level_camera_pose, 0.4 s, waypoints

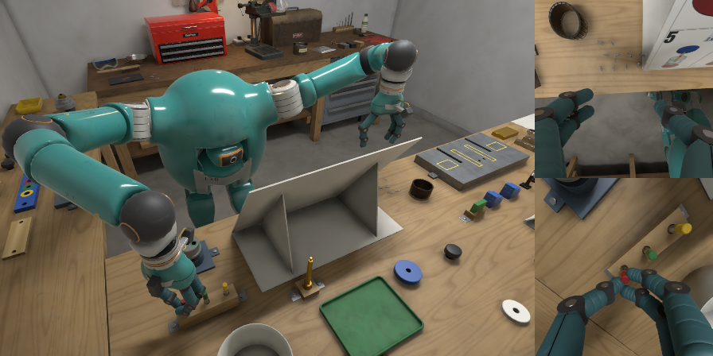R -169 528 287, 0 100 0, 97 0 -22, 0, tips 0 -8 145, 12 11 147, -12 2 144. L 316 444 739, -1 100 1, -94 -1 -33, 74, tips 0 46 145, 12 -45 146, -12 -45 146. Base. Camera 603, -1 62 78, 100 1 0
R458632322500600500597500478000t500500500i500500500m500500500 L579611435499600501406499467074t500500500i500500500m500500500 B500500500

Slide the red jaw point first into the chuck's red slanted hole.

R457615325501600499597499477000t500509496i500488495m500498499
